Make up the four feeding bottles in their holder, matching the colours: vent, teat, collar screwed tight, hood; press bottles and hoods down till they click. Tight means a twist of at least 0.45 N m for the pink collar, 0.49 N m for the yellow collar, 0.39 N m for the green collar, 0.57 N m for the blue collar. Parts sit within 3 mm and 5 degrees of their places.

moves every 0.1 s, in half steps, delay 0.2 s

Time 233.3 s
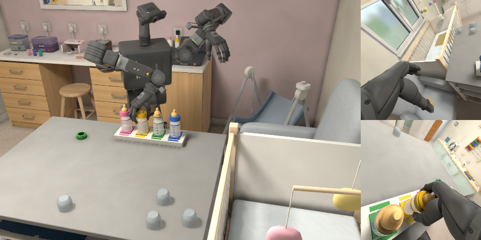C528 R450687601501600499411500455043t515517624i524577625m506574624r490543557l478542551e402607613 L543626642509598485453518586096t515512623i521394624m504394625r487393622l472396602e560589742

R500496500t500499500i500502500m500502500
R500486500t500498500i500502500m500502500
R498460500t500492500i500509500m500510500r500499502l500499503
R498430500500498500500t500488500i500512500m500514501r500496504e493448528
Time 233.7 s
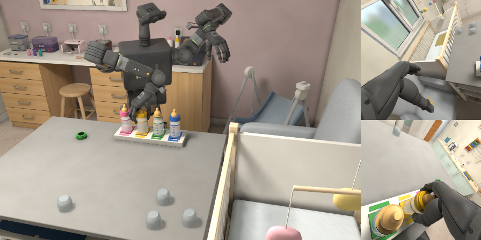C528 R450687601500600500411500455048t515515624i524579625m506576624r490543557l478542551e402607613 L543625641509598485453518586096t515512623i521394624m504394625r487393622l472396602e560589742

R492402498500496500500r500498506l501498506e486426543
R484388493500494500500e478414557
R465388483500486500500r500500504l500500503e452428552
R445402472500474500500l500500502e426452541
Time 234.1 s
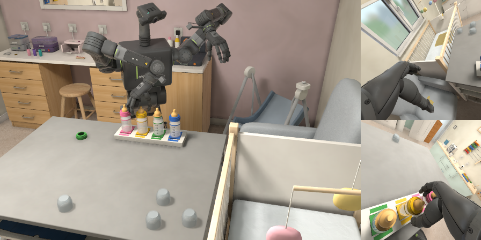C528 R450672600500600500411500453072t515504624i524590625m506590625r490540562l478540556e401598618 L543626641509598485453517586096t515512623i521394624m504394625r487393622l472396602e560589742

R421438465500462500500r500500502
R404472460500452500500r500500502
R389504462500446500500l501500501
R383528469500442500500
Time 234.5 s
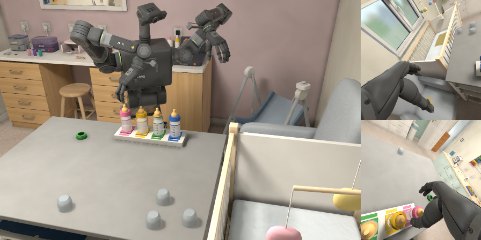C528 R438655594500600500423500436073t515503624i524591625m506591625r490540565l478539559e386588627 L543626641509598485453517586096t515512623i521394624m504394625r487393622l472396602e560589742

R383552481500442500500e337590525
R388564491500444500500e345618534
R390572504500446502500e348638554
R391576512498446500500e363652581
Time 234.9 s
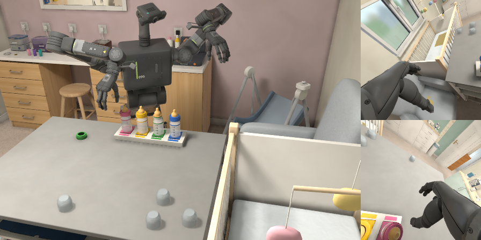C528 R415662589501600500454501411073t515503624i524591625m506591625r490540566l479539559e354599631 L543625641509598485453518586096t515512623i521394624m504394625r487393622l472396602e560589742

R395576522498448500500e378660605
R397576530500450500500
R398578538500450502500
R406578540500452500500
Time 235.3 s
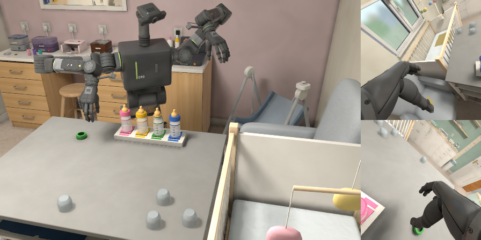C528 R393677591501600500490500401073t515503624i524591625m506591625r490540566l479539559e325629646 L542625641509598485453518586096t515512623i521394624m504394625r487393622l472396602e560589742

R424574539500462500500e481610633
R443568532500472502500e498582602
R467552519500482502500e501544564
R486532507e501516532
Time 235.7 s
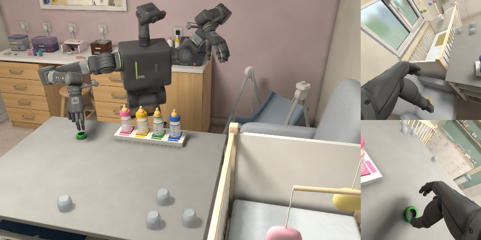C528 R375693599501600500520500402073t515503624i524591625m506591625r490540566l479539559e315656675 L542625641509598485453518586096t515512623i521394624m504394625r487393622l472396602e560589742

R496514502500498500500
R500504500
hold
hold
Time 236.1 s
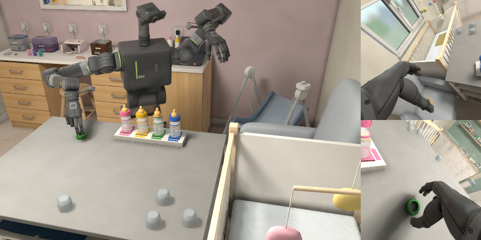C528 R372699601500600500526500403073t515503624i524591625m506591625r490540566l479539559e316662684 L542625641509598485453518586096t515512623i521394624m504394625r487393622l472396602e560589742

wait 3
R502500498
hold
R502498498
R502498498
hold
hold
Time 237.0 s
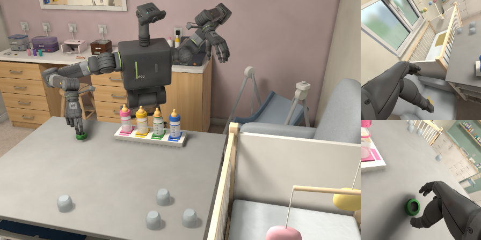C528 R372699601500600500526500403073t515503624i524591625m506591625r490540566l479539559e315662684 L542625641509598485453518586096t515512623i521394624m504394625r487393622l472396602e560589742

R502510500t500508500i499493500m501495500
R502522500e498488502
R500532500i500494500m500495500e496480504
R500536498500500502500t500506500i500494500m500495500e494474500
R502534500i500494500m500495500e496480498
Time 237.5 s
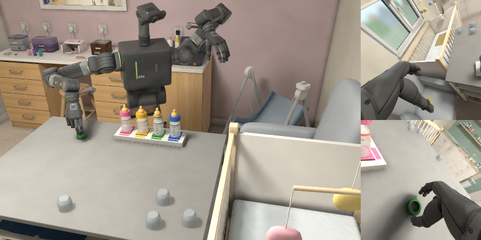C528 R372701601501600500526500403063t515508624i524586625m507587625r490540566l479539559e315661684 L542625641509598485453518586096t515512623i521394624m504394625r487393622l472396602e560589742

R502526500t500505500i500494500m500495500e498486496
R500514500t500504500i500495500m500495500e500496500
Rt500499500i500500501m500495500e500496500
Ri500501500m500495500
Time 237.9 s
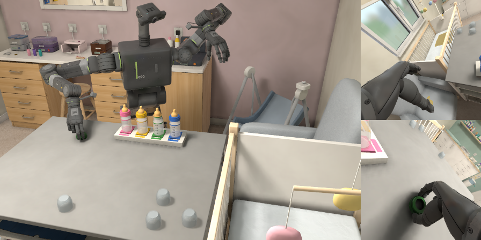C528 R372708601500600500526500403051t515514624i524579625m506581625r490540566l479539559e314657684 L542625641509598485453518586096t515512623i521394624m504394625r487393622l472396602e560589742

Rt500508500i500496500m500498500r500500499
Rt501519498i499491499m500495499r500500497l500500498
R502500498t501526496i499488499m500492498
R504496498500498500500i499489498m500490497r500500497l501500497
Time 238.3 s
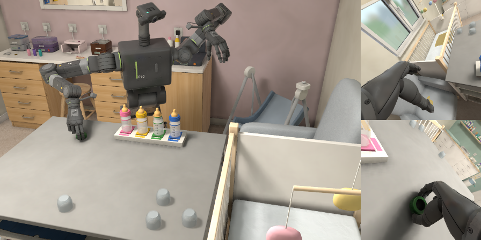C528 R372708601500600500525500403050t515513624i524578625m506577625r490540566l479539559e314656684 L542625641509598485453518586096t515512623i521394624m504394625r487393622l472396602e560589742

R508490494500494500500t502524495i499487498m500488497r500500497
R523474487500484500500r500500497l501500498
R543458476500472500500r500500497l500500498
R567448465500454500500
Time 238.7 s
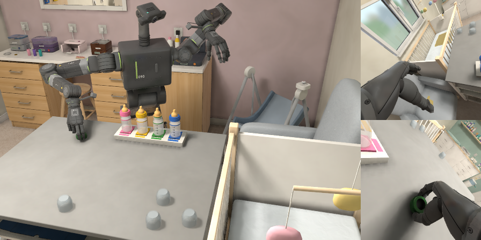C528 R373708601500600500527500404046t515516624i524577625m507578625r490540562l479539556e314656683 L542625641509598485453518586096t515512623i521394624m504394625r487393622l472396602e560589742

R588442458500438500500r500500497l500500498
R602438456500428500500
R610436458500424500500r500501498l500501498
R611438466500422500500
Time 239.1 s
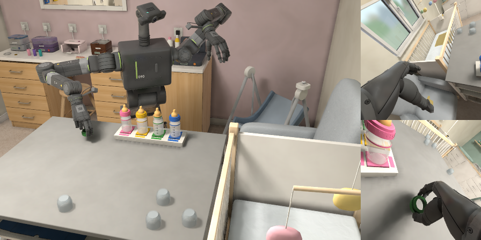C528 R385698595500600500554500416046t515516624i524577625m507578625r491540559l479539554e315648669 L542625641509598485453518586096t515512623i521394624m504394625r487393622l472396602e560589742

R613438473500420498500
R613440481500420498500r499501499l500501499e576434395
R615438487500420498500e588440397
R616438493500420500500e600450402
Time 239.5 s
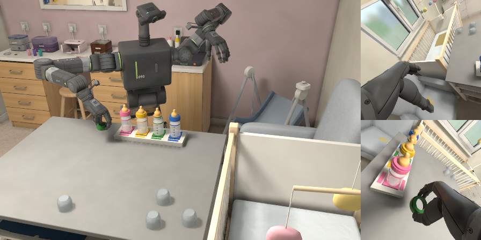C528 R407686587499600500590501457046t515516624i524577625m507578625r491541557l479540552e325635645 L542625641509598485453518586096t515512623i521394624m504394625r487393622l472396602e560589742

R616438501500420500500r500501499l500501499e610464408
R614440509500420498500e617470419
R614442515500420498500e629476425
R617446523500420498500e643480436
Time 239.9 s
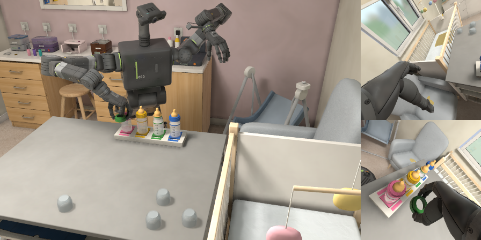C528 R431673585499600500599501512046t515516624i524577625m507578625r490542557l478542551e346624624 L543625641509598485453518586096t515512623i521394624m504394625r487393622l472396602e560589742

R617456529500420500500e650488448
R611474534500424500500e650492462
R599494534500432500500
R571518527498450500500
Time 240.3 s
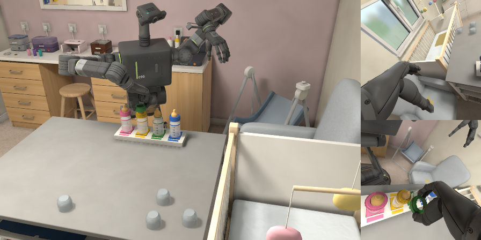C528 R454663589500600500577500563046t515516624i524577625m507578625r490542556l478542551e374620611 L543626641509598485453517586096t515512623i521394624m504394625r487393622l472396602e560589742

R543538520498470500500
R516540511500486498500
R502530504
R498514500
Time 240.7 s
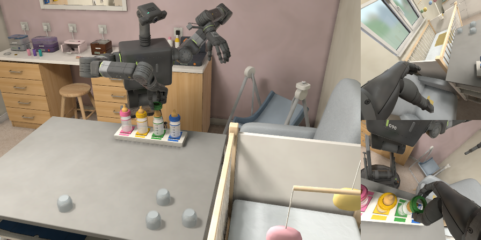C528 R471665594499600500549500587046t515516624i524577625m507578625r490542556l478542551e395622608 L543626641509598485453517586096t515512623i521394624m504394625r487393622l472396602e560589742

R498504500
hold
hold
hold
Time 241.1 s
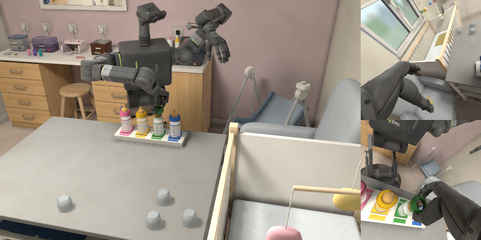C528 R471670595500600500547500588046t515516624i524577625m507578625r490542556l478542551e396625607 L543626641509598485453517586096t515512623i521394624m504394625r487393622l472396602e560589742

hold
hold
R496496502
R494496504t503524495r500501500
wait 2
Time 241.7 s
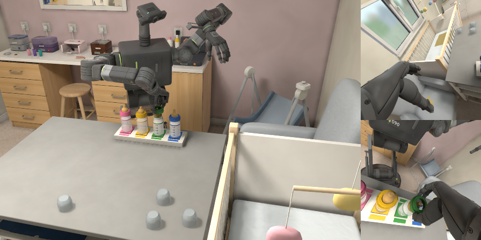C528 R471670595500600500547500588046t515516624i524577625m507578625r490542556l478542551e396625607 L543626641509598485453517586096t515512623i521394624m504394625r487393622l472396602e560589742

hold
R498504502t503527494i498486497m499487497
R496512504498500500500t503529493i498485497e498496500
R496522504m499486497
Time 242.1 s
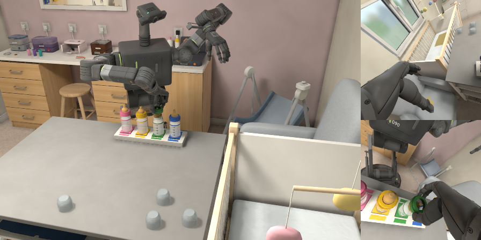C528 R471670595500600500547500588046t516516624i524577625m507578625r490543556l478542551e395625607 L543626641509598485453517586096t515512623i521394624m504394625r487393622l472396602e560589742

R496526502
R496534500t501530492
R496536500
R496530500
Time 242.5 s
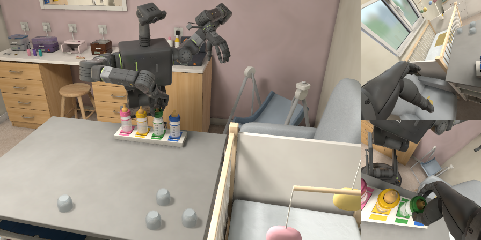C528 R470675595500600499547500588046t517516624i524577625m506577625r490543556l478542551e394625607 L543626641509598485453517586096t515512623i521394624m504394625r487393622l472396602e560589742

R494518500
R494518498
R496518498
hold
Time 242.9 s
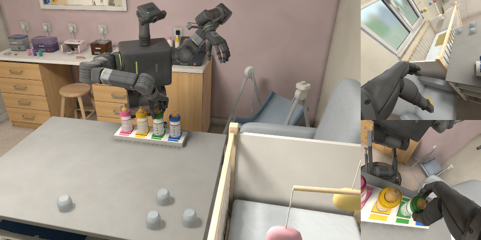C528 R470677595501600499547500588046t516516624i524576625m505577625r490543556l478542551e394628606 L543626641509598485453518586096t515512623i521394624m504394625r487393622l472396602e560589742

hold
R494524498500522502500t502532492i499484497m500485496
R494530498500546502500t502533491e454500502
R494530498500578502500i498484497e432488507
R494530498500598504500e417476517
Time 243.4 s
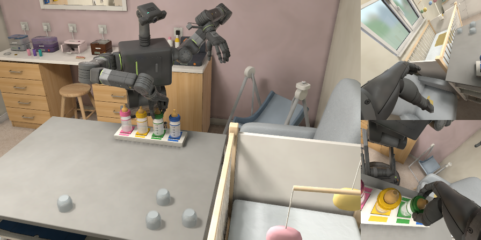C528 R470677595501600499555500583045t516516624i524576625m506577625r490543556l478542551e393628606 L543626641509598485453518586096t515512623i521394624m504394625r487393622l472396602e560589742

R494530498502608502500e425460523
R494530498502608502500e443440532
R494530500502598500500e473426533
R496532500502586502500e502408538
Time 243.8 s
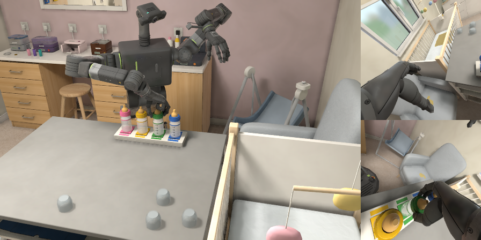C528 R471678595500600499595500531045t515516624i524576625m506578625r490543556l478542551e378621610 L543625642509598485453518586096t515512623i521394624m504394625r487393622l472396602e560589742

R496532500502578502500
R494532500502564502500
R494530500502552502500
R494530498504546504500
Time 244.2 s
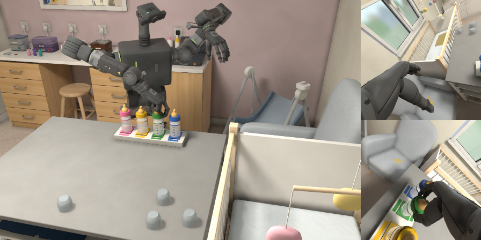C528 R471678596501600499596499473045t514516624i524576625m506577624r490543556l478542551e377602618 L542625642509598485453518586096t515512623i521394624m504394625r487393622l472396602e560589742

R492530498504544504500e584434549
R492530498504544504500e567458535
R492530500504550504500e547482516
R492530498504560502500e530504495
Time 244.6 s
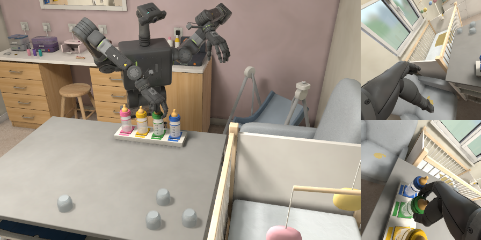C528 R471678596501600499583499445045t514516624i524576625m506578624r490543556l478542551e389585629 L543626642509598485453518586096t515512623i521394624m504394625r487393622l472396602e560589742

R492530498502566502500e517524475
R492530498502578502500e518540459
R492528498502594502500e532558447
R494528498504608502500e548574440
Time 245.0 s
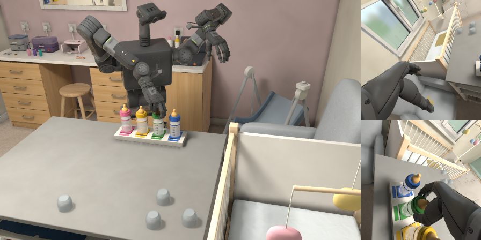C528 R471678595501600499555499416045t514517624i524576625m506578624r490543556l478542551e394583630 L543625642509598485453518586096t515512623i521394624m504394625r487393622l472396602e560589742

R494528498504614502500e561586438
R494526498504616502500e568590445
R492526500504614502500e577570467
R492526500504614502500
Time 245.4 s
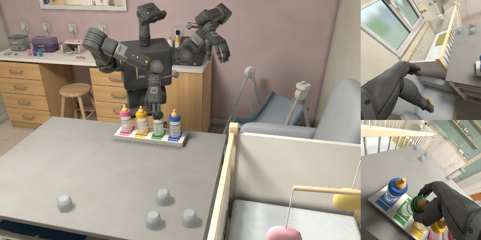C528 R471678595501600499484500401045t514516624i524576625m506578624r490543556l478542551e401595620 L543625642509598485453518586096t515512623i521394624m504394625r487393622l472396602e559589742

R494526500504614502500
R494526500504614502500
R494526500504614502500
R494524500502604502500
